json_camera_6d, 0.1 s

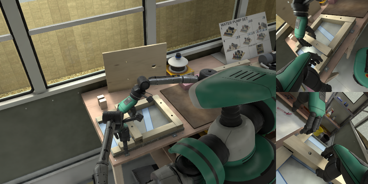R -53 150 1285, 4 80 60, -89 30 -34, 32, tips 15 22 124, 21 69 126, 4 69 125, -12 69 121, -27 68 109. L -51 236 1124, 16 92 36, 0 37 -93, 80, tips 15 1 125, 21 -94 125, 4 -95 126, -13 -95 121, -28 -95 107. Base. Camera 950, -6 -79 -60
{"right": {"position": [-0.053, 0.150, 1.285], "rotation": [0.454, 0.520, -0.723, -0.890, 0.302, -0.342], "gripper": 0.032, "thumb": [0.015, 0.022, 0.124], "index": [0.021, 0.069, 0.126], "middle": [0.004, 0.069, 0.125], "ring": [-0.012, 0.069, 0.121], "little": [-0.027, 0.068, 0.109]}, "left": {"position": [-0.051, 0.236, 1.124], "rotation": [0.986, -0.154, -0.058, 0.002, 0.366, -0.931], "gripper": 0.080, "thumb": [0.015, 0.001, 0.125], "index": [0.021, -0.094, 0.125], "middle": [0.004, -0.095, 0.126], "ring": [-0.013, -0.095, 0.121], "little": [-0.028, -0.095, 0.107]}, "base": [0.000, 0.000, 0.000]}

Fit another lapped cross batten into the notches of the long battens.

{"right": {"position": [-0.052, 0.156, 1.290], "rotation": [0.445, 0.519, -0.730, -0.894, 0.302, -0.331], "gripper": 0.017, "thumb": [0.019, 0.058, 0.111], "index": [0.020, 0.048, 0.119], "middle": [0.004, 0.059, 0.122], "ring": [-0.012, 0.066, 0.120], "little": [-0.027, 0.065, 0.109]}, "left": {"position": [-0.052, 0.236, 1.126], "rotation": [0.986, -0.155, -0.059, 0.002, 0.365, -0.931], "gripper": 0.080, "thumb": [0.015, 0.002, 0.124], "index": [0.021, -0.094, 0.125], "middle": [0.005, -0.095, 0.126], "ring": [-0.013, -0.095, 0.121], "little": [-0.027, -0.095, 0.107]}, "base": [0.000, 0.000, 0.000]}
